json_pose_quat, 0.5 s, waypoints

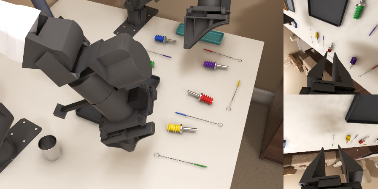R 325 -168 93, 46 26 -85, -43 90 5, 43. L 311 136 112, 24 -56 -79, -7 80 -59, 20. Camera 509 -430 580, -34 57 -75, 86 50 -1
{"right": {"position": [0.325, -0.168, 0.093], "rotation": [0.261, -0.204, 0.940, 0.084], "gripper": 0.043}, "left": {"position": [0.311, 0.136, 0.112], "rotation": [0.104, -0.070, 0.944, -0.306], "gripper": 0.020}}

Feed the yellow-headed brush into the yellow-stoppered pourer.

{"right": {"position": [0.335, -0.139, 0.090], "rotation": [0.251, -0.208, 0.941, 0.092]}, "left": {"position": [0.355, 0.128, 0.101], "rotation": [0.140, 0.104, 0.938, -0.301]}}
